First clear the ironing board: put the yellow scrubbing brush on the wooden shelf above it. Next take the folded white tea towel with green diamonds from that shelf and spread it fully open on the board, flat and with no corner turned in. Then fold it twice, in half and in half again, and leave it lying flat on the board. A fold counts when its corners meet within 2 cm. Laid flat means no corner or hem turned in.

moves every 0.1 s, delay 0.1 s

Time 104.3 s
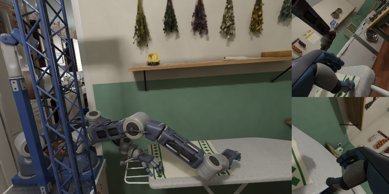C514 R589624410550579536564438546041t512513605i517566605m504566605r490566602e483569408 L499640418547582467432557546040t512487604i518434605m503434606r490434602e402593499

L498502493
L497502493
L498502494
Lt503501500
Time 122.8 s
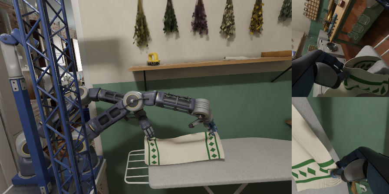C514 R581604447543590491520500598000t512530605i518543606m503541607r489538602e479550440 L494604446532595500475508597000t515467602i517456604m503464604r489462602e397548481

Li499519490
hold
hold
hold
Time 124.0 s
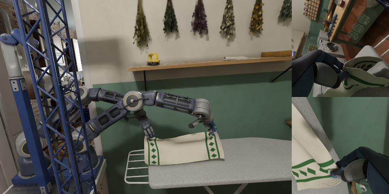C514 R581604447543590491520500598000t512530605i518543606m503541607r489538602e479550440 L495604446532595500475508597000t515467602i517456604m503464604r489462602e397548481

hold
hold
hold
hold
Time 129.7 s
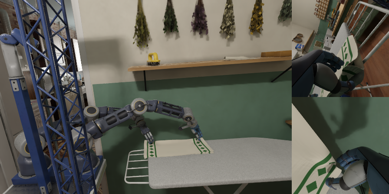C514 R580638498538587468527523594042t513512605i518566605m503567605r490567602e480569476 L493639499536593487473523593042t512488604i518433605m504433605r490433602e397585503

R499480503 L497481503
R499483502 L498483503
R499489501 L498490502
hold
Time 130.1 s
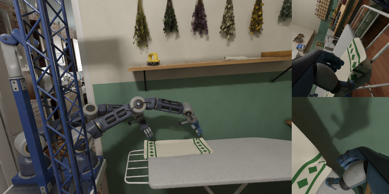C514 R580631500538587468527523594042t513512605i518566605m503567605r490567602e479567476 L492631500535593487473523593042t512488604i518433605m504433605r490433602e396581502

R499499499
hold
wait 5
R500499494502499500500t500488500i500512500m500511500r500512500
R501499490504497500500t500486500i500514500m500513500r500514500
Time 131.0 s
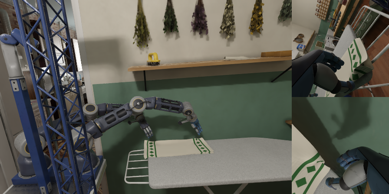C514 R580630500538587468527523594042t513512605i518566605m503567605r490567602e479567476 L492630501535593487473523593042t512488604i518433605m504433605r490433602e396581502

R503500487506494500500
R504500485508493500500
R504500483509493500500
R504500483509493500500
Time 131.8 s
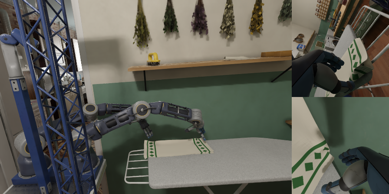C514 R584631489542591494509502600070t513498605i518580605m503580605r490581602e486568458 L492630501535593487473523593042t512488604i518433605m504433605r490433602e396581502

R501505493503497500500
R501509496
R501514497
R501515497
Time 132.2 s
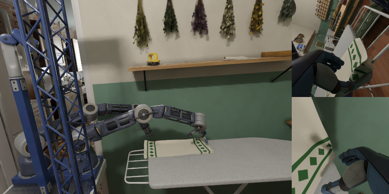C514 R585635486542591501504497600070t513498605i518580605m503580605r490581602e489574454 L492630501535593487473523593042t512488604i518433605m504433605r490433602e397581502

R501513497
R500511497
R500507498
hold
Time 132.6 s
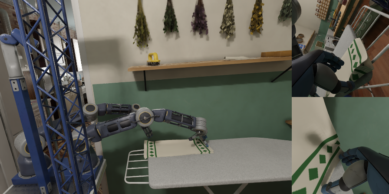C514 R586641485542591501504497600070t513498605i518580605m503580605r490581602e490577453 L492630501535593487473523593042t512488604i518433605m504433605r490433602e396581502

hold
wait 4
R499500499
R499501499
R499502499
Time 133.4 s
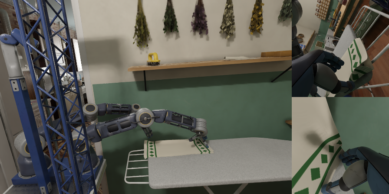C514 R586641485542591501504497600070t513498605i518580605m503580605r490581602e490577453 L492630501535593487473523593042t512488604i518433605m504433605r490433602e396581502

R499501499
R499501499
R498502499
R498502496
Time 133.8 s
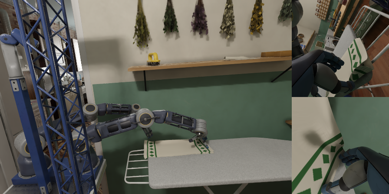C514 R586643485542591501504497600070t513498605i518580605m503580605r490581602e490578453 L492630501535593487473523593042t512488604i518433605m504433605r490433602e396581502

R497502494
R497503492
R497503491
R497503491
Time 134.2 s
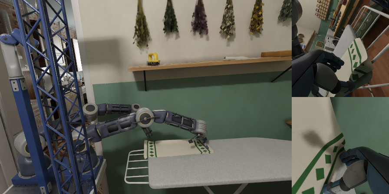C514 R585643484542591501504497600068t511500605i517582605m503580605r490581602e490577452 L492630501535593487473523593042t512488604i518433605m504433605r490433602e396581502

R497502492t504496500i501498501
R498502494i501497501
Rt505495499
Rt505495499i501496501
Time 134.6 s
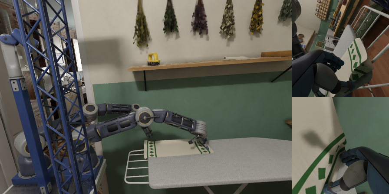C514 R584643482542591501504497600068t510500605i517582605m503580605r490581602e490575451 L492630501535593487473523593042t512488604i518433605m504433605r490433602e397581502

hold
Rt505496499i501496501
Rt505496500
Rt505496500i501496501
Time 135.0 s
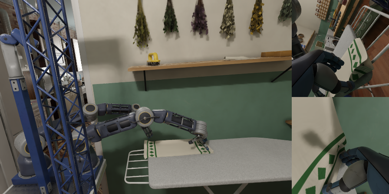C514 R584643482542591501504497600071t512498604i518582605m503580605r490581602e490575451 L492630501535593487473523593042t512488604i518433605m504433605r490433602e397581502

Rt505497500i501495500
R499502497 L499497499
R499498497e501497500 L499494499e500494500
R499492497e501490500 L499488499e500488500
R499484498e500484500 L499482499e500483500
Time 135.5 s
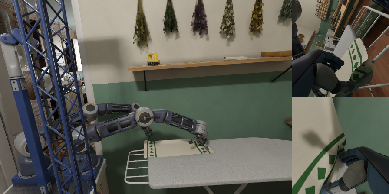C514 R584643482542591501504497600070t514497604i518579605m503580605r490581602e490575451 L492629501535593487473523593042t512488604i518433605m504433605r490433602e396580502

R499477499t498501500i499502500e500480500 L499478499e500480500
R499472499t496503500i499503500e499476500 L499473499e500477499
R499472499i499503500e499476500 L499472499e500476499
R499476499e500478500 L499476499e500478500
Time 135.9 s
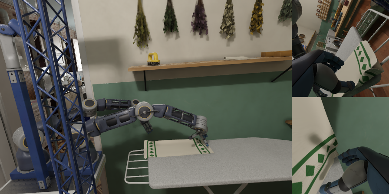C514 R584634481542591501504497600070t515496604i518579605m503580605r490581602e490566451 L492620501536593487473523593042t512488604i518433605m504433605r490433602e396571502

R499477500e500479500 L499478499e500479500
R499477499e500479500 L499478499e500479500
R499477499e500479500 L499477499e500479500
R499478499e500479501 L499478499e500479500
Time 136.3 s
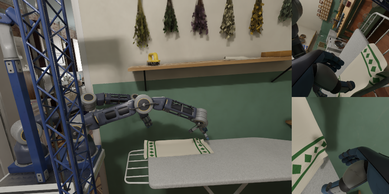C514 R584623481542591501504497600070t513498604i518581605m503580605r490581602e489554451 L492609501535593487473523593042t512488604i518433605m504433605r490433602e396559502

R499478499e500479501 L499478499e500479500
R499477499e500478500 L499477499e500478500
R499476499e500478500 L499476499e500478500
R499476499e500478500 L499477499e500478500
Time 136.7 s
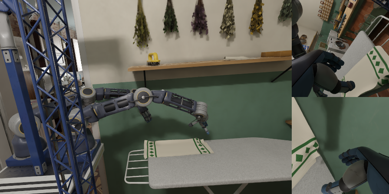C514 R584614481542591501504497600070t513498604i518581605m503580605r490581602e490547451 L492600501535593487473523593042t512488604i518433605m504433605r490433602e397552502

R499477499e500478500 L498478499e500478500
R499477499e500478500 L498478498e500478500
R499478499e500479500 L499478499e500479500
R499482499e501481500 L499481499e501481500
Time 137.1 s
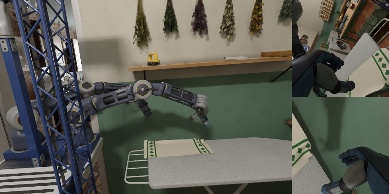C514 R584604481542591501504497600070t513498604i518581605m503580605r490581602e490537451 L492591501535593487473523593042t512488604i518433605m504433605r490433602e396542502

R499488499e501486500 L499487499e500486500
R499493499 L499494499
hold
hold
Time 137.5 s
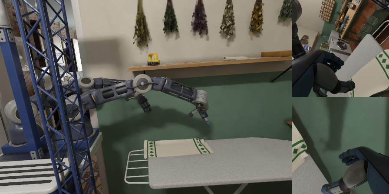C514 R584599481542591501504497600070t513498604i518581605m503580605r490581602e490531451 L492585501535593487473523593042t512488604i518433605m504433605r490433602e397536502

hold
hold
R491496496497501501500t500504500i500498500m500498500r500498500 L498502498498498500500t500502500i500498500m500498500r500497500
R481494493494502502500t500506500i500496500m500495500r500495500 L497508498497496500500t500508500i500492500m500492500r500492500
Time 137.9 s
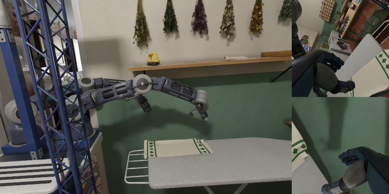C514 R584599481542591501504497600070t513498604i518581605m503580605r490581602e490531451 L492585501535593487473523593042t512488604i518433605m504433605r490433602e397536502

R469491490490502504500i500496500 L495515499495494499500t500507500
R459490486487503506500t500502500i501500500m501500500r500496500 L494521499493492499500
R453490485485504506500t500509500i500496500m500498500 L494524499491491499500
R452493484484505506500t500501500i500498500m500499500r500499500 L495524499491490499500
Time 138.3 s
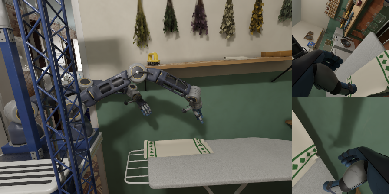C514 R570596476536592484508514599061t513504604i518577605m503576605r490575602e480509458 L490593500538591482464532587057t512495604i518426605m504426605r490426602e390540508

R457499485485507504500t500499500 L495522499493491499500
R463505486488510501500 L495518499494493499500
R470508489491512496500 L496514499495494499500
R476510491494514493500e483486513 L496511499496495499500
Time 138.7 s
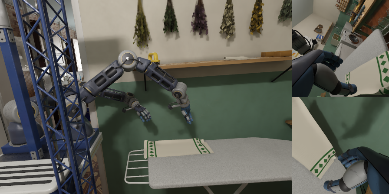C514 R552597469530587462520534592058t513505604i518575605m503575605r490575602e470498465 L489603500542588477454542578057t512495604i518426605m504425605r490425602e385546513

R478512491495516492500e487490508 L496510499497496500500
R479514491494516491500 L497510499497496500500
R479516491494515491500 L498510499496496500500
R479517490494515492500e508496470 L497510499496497499500
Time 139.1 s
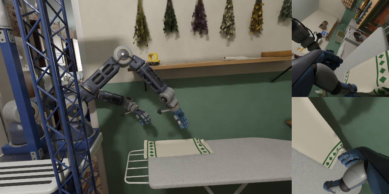C514 R544602465530581449542537583058t513504604i518575605m503575605r490575602e466494466 L488607500543587476449545573057t512495604i518426605m504425605r490425602e383549514

R480515491494515492500e509501476 L497509499497496499500
R481514495495515491500e508506492 L497509499497496500500
R480514497495515490500e506509506 L497509499497496500500
R480513498495514490500e506511514 L497510499497496499500
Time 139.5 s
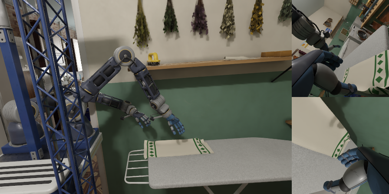C514 R535609462527572436564536568058t513504604i518575605m503575605r490575602e469494457 L487612500545585474446550568057t512495604i518426605m504425605r490425602e381553516

R481511500500510491500e505509506 L497509499497496499500
R483508500506504491500e506505492 L498508499497497500500
R484506500511499491500e507502479 L498508499497497500500
R484505502515496491500 L498506499498497499500
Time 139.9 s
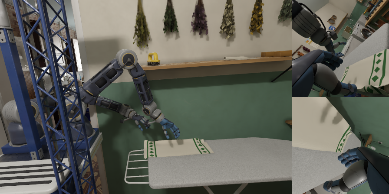C514 R527614461527569433578526557058t513504604i518575605m503575605r490575602e472498458 L486616500547584472442553562057t512495604i518426605m504425605r490425602e379558517

R484505503516495492500 L497506499498497499500
R484504504516494491500 L497507499497497500500
R484504505516494491500 L498507499497497500500
R485504506516495491500 L498507499498498500500
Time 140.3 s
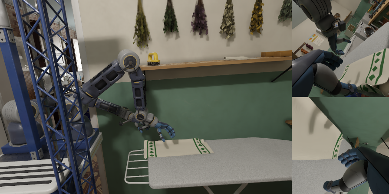C514 R520617464542579455574498567058t513504604i518575605m503575605r490575602e477502444 L486620500549582471440556556057t512495604i518426605m504425605r490425602e376562518

R485504507516495491500e514521475 L498507499498497499500
R484503507516494491500e514525475 L498506499498497499500
R484503506516494491500e514528478 L497506499498497500500
R484504506516495491500e514531481 L498506499497497500500
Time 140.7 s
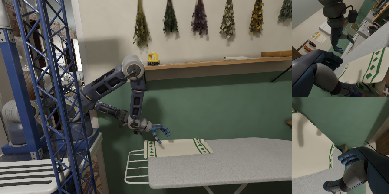C514 R515619468554581475568476569058t513504604i518575605m503575605r490575602e482509436 L485623500551581470438558552057t512495604i518426605m504425605r490425602e375565518

R485505506516495491500e514535482 L498506499497497500500
R485505505515494491500e512538482 L498505499498497499500
R485505503515495491500 L498504499498498499500
R485506502516495492500 L498505499498498500500
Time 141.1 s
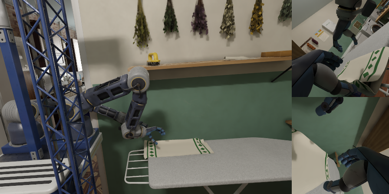C514 R508621472566575502556448564058t513504604i518575605m503575605r490575602e489528426 L485626500553579470436561547057t512495604i518426605m504425605r490425602e373570518

R482507503515494496500 L498506499498497500500
R477510503513492501500 L498508499498497500500
R472513501511491506500 L498508499498498499500
R470515497510491510500 L498507499498498499500
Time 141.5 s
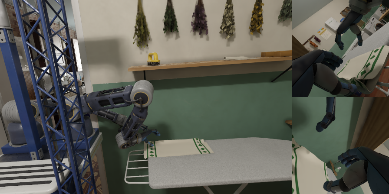C514 R499625474567570524549434557058t513504604i518575605m503575605r490575602e491541421 L484630500554578469434562542057t512495604i518426605m504425605r490425602e371574518

R470516495509491512500 L498506499498497500500
R472515493509491512500 L498505499498498500500
R478512494507493509500 L498503499499499500500
R485508496504495506500e498508490 L498501499499499500500
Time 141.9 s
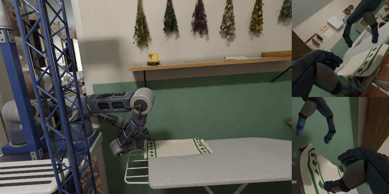C514 R488632472551576540553435555058t513504604i518575605m503575605r490575602e491545418 L484632500556577468433564538057t512495604i518426605m504425605r490425602e370577518

R492504497502497503500e498505493 L499500499
R497500497501499501500 L499500499
R499499499
hold
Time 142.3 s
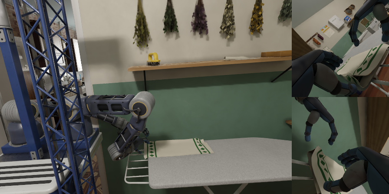C514 R483634471545577546554436555058t513504604i518575605m503575605r490575602e490548415 L484633500556577468433564537057t512495604i518426605m504425605r490425602e370578518

hold
hold
R500499499
R501499499
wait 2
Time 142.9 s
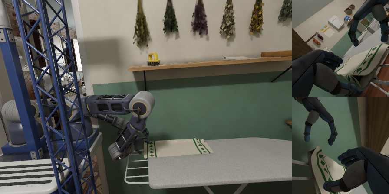C514 R484634472545577546554436555058t513504604i518575605m503575605r490575602e490547415 L483633500556577468433564537057t512495604i518426605m504425605r490425602e370578518

hold
L504495495
L509491489
L514488484
L517487482501500499500
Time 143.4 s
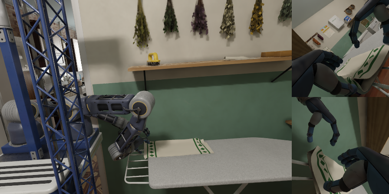C514 R484634472545577546554436555058t513504604i518575605m503575605r490575602e490547415 L486631498556577468433564537057t512495604i518426605m504425605r490425602e371577517

L519492482
L519499484
L519505485
L518509486
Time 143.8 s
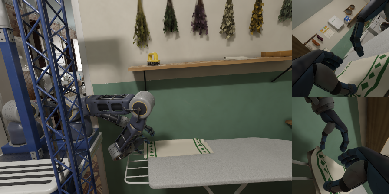C514 R484634472545577546554436555058t513504604i518575605m503575605r490575602e490547415 L494629491556576469434564538057t512495604i518426605m504425605r490425602e378576514

L513512488
L509513492
L504513495
L501512496
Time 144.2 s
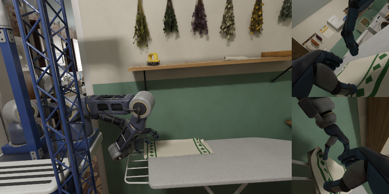C514 R484634472545577546554436555058t513504604i518575605m503575605r490575602e490547415 L500634487556576468434565538057t512495604i518426605m504425605r490425602e385581508

L500506498
hold
L499499499
hold
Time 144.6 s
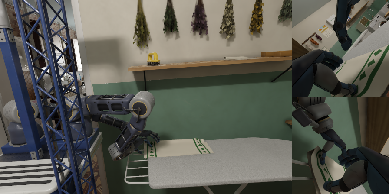C514 R484634472545577546554436555058t513504604i518575605m503575605r490575602e490547415 L501637486556576469434565538057t512495604i518426605m504425605r490425602e386583506

hold
L499499499
hold
L499500499
L499500500
L499500502
L499500505
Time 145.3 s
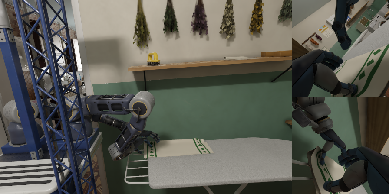C514 R484634472545577546554436555058t513504604i518575605m503575605r490575602e490547415 L501638486556576469434565538057t512495605i518426605m504425605r490425602e386583506

L499500507t500502500
L499500508
L499500507
L499500507t499504500
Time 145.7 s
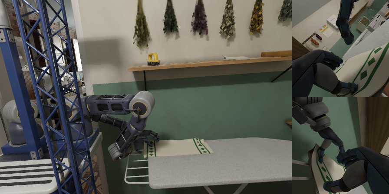C514 R484634472545577546554436555058t513504604i518575605m503575605r490575602e490547415 L501638489556576468434565538055t514494605i518426605m504425605r490425602e387583506

L499500507
L499501506t498505500
L499501504t498506499
Lt497507499
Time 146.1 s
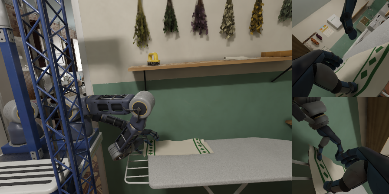C514 R484634472545577546554436555058t513504604i518575605m503575605r490575602e490547415 L501638492556576468434565538054t515493605i518426605m504425605r490425602e387583505

hold
Lt496508499
Lt496508499
Lt496509499
hold
Lt496509499
L499497500t496509499
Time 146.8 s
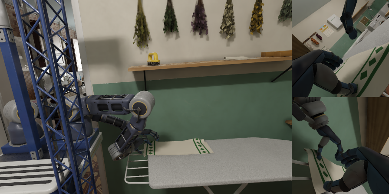C514 R484634472545577546554436555058t513504604i518575605m503575605r490575602e490547415 L501638492556576468434565538056t513494604i518426605m504425605r490425602e387583505

L497491501t496510499
L494487502500500500500
L487485505t501499500
L480488510t502494501
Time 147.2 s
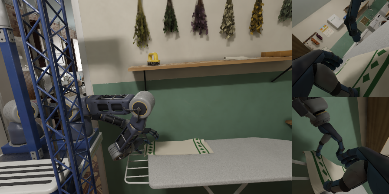C514 R484634472545577546554436555058t513504604i518575605m503575605r490575602e490547415 L500635493556577469433564538065t510503603i518426605m504425605r490425602e386581508

L473496514500500500500t503494501
L471504515t502496501
L476510514
L483513511
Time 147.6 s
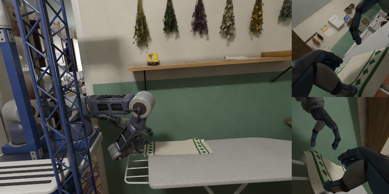C514 R484634472545577546554436555058t513504604i518575605m503575605r490575602e490547415 L489634499556577469433564538059t512497604i518426605m504425605r490425602e375579515

L489513509t500499500
L493511506
L496505502
L499501500
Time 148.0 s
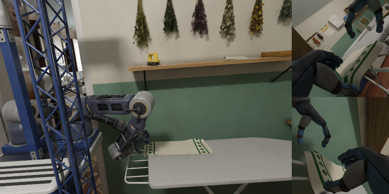C514 R484634472545577546554436555058t513504604i518575605m503575605r490575602e490547415 L483640503556577469433564538058t512496605i518426605m504425605r490425602e372583515

hold
hold
hold
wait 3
R499506502 L500502496
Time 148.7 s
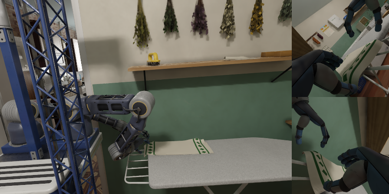C514 R484634472545577546554436555058t513504604i518575605m503575605r490575602e490547415 L484640503556577469433564538058t512496605i518426605m504425605r490425602e372583515

R499514505 L500506494
R498518508 L500509492
R498519508 L500510492
R501517505 L502509491
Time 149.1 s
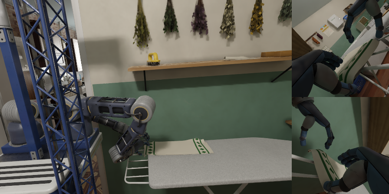C514 R483642475545577546554436555058t513504604i518575605m503575605r490575602e491556418 L484644501556577469433564538058t512496605i518426605m504425605r490425602e372586514

R503514503 L504508490
R504512502 L505507491
R506509501 L506506493
R508505501 L508503494
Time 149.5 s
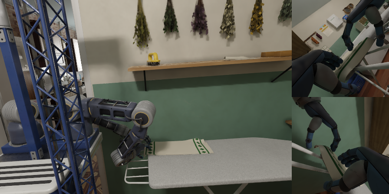C514 R485647476545577546554436555058t513504604i518575605m503575605r490575602e491560419 L486647498556577469433564538058t512496605i518426605m504425605r490425602e374588512

R508501501 L510500496
R509499500 L510498497
R509498500 L509498497
R507496500 L508496499
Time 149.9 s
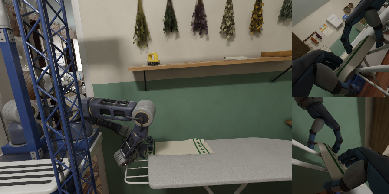C514 R489648477545577546554436555058t513504604i518575605m503575605r490575602e491559420 L490648497556577469433564538058t512496605i518426605m504425605r490425602e379589508

R504493500 L506493501500500500500
R502490499 L503490503
R500489499 L501489503
R500490499 L500490504
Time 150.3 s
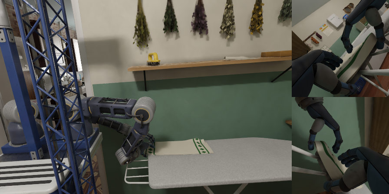C514 R491645477545577546554436555058t513504604i518575605m503575605r490575602e491556420 L493645498556577468433564537058t512496605i518426605m504425605r490425602e382587507

R499491499 L500490503
R499494499 L500493501
hold
hold
